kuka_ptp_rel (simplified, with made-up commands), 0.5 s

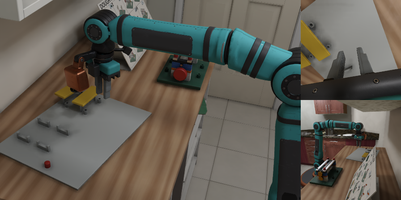R joints -6 5 89 0 86 -69, 705 64 131, 0 -1 -100, -96 27 0, 27. Camera 91 934 807, 38 -74 -55, -87 -49 6

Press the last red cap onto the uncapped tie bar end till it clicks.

PTP_REL {A1 -9.60, A2 3.00, A3 -0.80, A4 0.01, A5 -2.24, A6 9.12}
